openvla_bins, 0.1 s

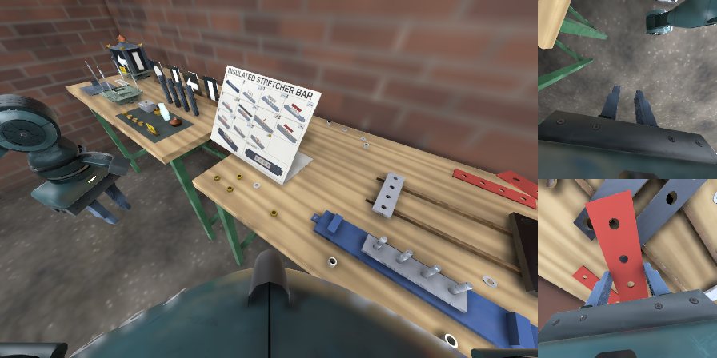R 683 47 422, 0 69 72, -94 24 -23, 55. L -330 71 390, 0 70 72, -21 70 -68, 26. Base. Head 0 46. Camera 456, 0 -70 -72

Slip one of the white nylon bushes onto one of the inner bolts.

128 128 128 128 128 128 104 128 128 128 128 128 128 61 129 127 127 128 128
